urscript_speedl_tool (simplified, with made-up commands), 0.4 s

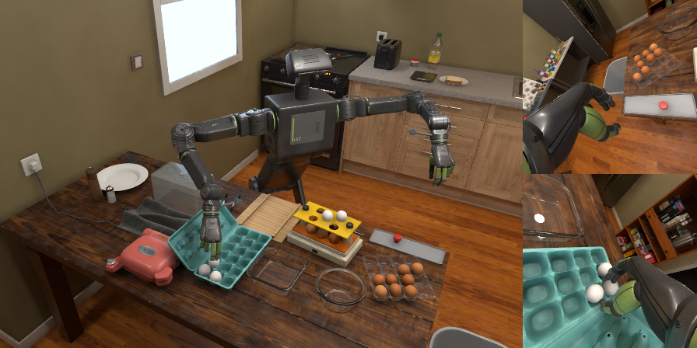R -172 1050 1171, -13 99 -3, 18 -1 -98, 43, tips 15 18 125, 24 76 126, 6 76 125, -10 40 66, -21 39 59. L 681 857 1379, 0 100 0, -5 0 100, 34, tips 15 -22 124, 24 -71 125, 6 -71 125, -10 -40 66, -21 -39 60. Base. Camera 1910, 0 52 86, 100 -1 0

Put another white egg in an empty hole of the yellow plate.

right: speedl(in_tool([0.011, -0.006, 0.046, 0.01, -0.02, 0.00]), a=5)
right: rq_move(121)
right: set_thumb([0.000, -0.010, 0.000])
right: set_index([0.000, 0.008, 0.000])
right: set_middle([0.000, 0.012, 0.000])
right: set_ring([0.000, 0.000, 0.000])
right: set_little([0.000, 0.000, 0.000])
left: speedl(in_tool([0.000, 0.000, 0.000, 0.00, 0.00, 0.00]), a=5)
left: rq_move(165)
left: set_thumb([0.000, 0.000, 0.000])
left: set_index([0.000, 0.000, 0.000])
left: set_middle([0.000, 0.000, 0.000])
left: set_ring([0.000, 0.000, 0.000])
left: set_little([0.000, 0.000, 0.000])
set_base([0.000, 0.000, 0.000])
